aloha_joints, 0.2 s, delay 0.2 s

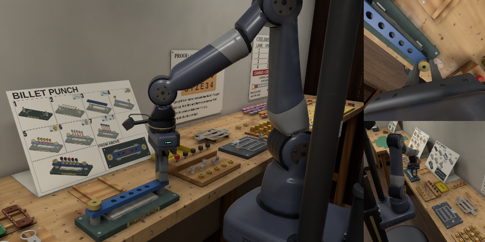R joints -48 19 104 0 57 166, 299 261 70, 0 0 -100, 88 -47 0, 28. Torso joints 451. Base. Camera -239 779 413, 65 -72 -26, -74 -68 3
[-0.831, 0.323, 1.823, -0.002, 0.993, 2.895, 0.25, 0.451, 0.000, 0.000, 0.000]

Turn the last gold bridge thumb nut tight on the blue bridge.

[-0.829, 0.323, 1.822, 0.005, 0.989, 2.895, 0.39, 0.451, 0.000, 0.000, 0.000]
